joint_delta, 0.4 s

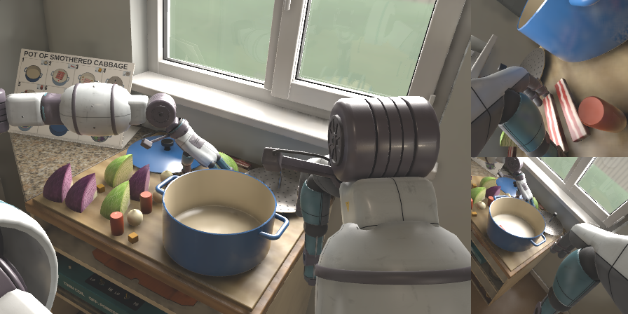R joints 34 66 44 131 -86 104 -170, 450 -453 295, 1 0 -100, 92 39 1, 119, tips 21 -14 152, 30 130 154, 6 130 154. L joints 107 31 -81 85 85 -49 -39, 857 -26 31, 34 1 -94, -10 99 -3, 108, tips 20 8 153, 30 -125 154, 6 -115 155. Torso joints 396. Base. Camera -23 -551 672, 79 39 -48, 48 -87 9

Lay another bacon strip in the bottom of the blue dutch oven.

R500500501500500501500500t500500500i500500500m500500500 L508502506505504490504484t502490502i500509502m500500500 B500500500
